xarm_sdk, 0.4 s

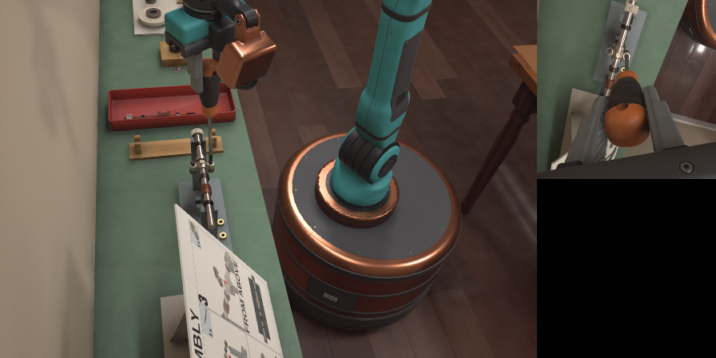R 602 213 1180, -1 0 -100, -94 -35 1, 31. Camera 783 827 1684, -29 -59 -75, -93 36 8
arm.set_servo_cartesian([601.7, 212.9, 1180.5, 179.7, 0.0, -69.7])
arm.set_gripper_position(242)

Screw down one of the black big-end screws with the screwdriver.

arm.set_servo_cartesian([602.0, 213.2, 1176.6, 179.7, -0.1, -68.3])
arm.set_gripper_position(1)
